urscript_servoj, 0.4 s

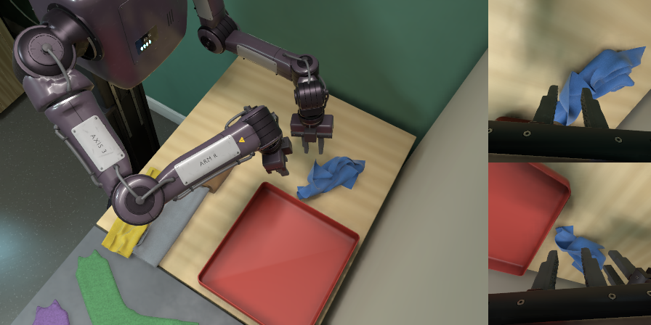R joints 57 20 -78 95 -69 -42 113, 467 39 951, 30 21 -93, -57 82 0, 30. L joints 5 5 -2 95 -51 -81 -15, 500 167 888, 26 -5 -96, 91 36 22, 30. Torso joints 857. Base. Camera 656 -490 1957, -24 42 -88, 84 54 2
servoj([1.0004, 0.3472, -1.3643, 1.6557, -1.2062, -0.7312, 1.9788]) # right
rq_move(185) # right
servoj([0.0791, 0.0832, -0.0400, 1.6604, -0.8884, -1.4087, -0.2657]) # left
rq_move(185) # left
set_torso([0.857])
set_base([0.000, 0.000, 0.0000])

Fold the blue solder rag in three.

servoj([1.0005, 0.3471, -1.3643, 1.6545, -1.2057, -0.7304, 1.9777]) # right
servoj([0.1045, 0.1028, -0.0655, 1.5946, -0.8620, -1.3677, -0.2677]) # left
rq_move(194) # left
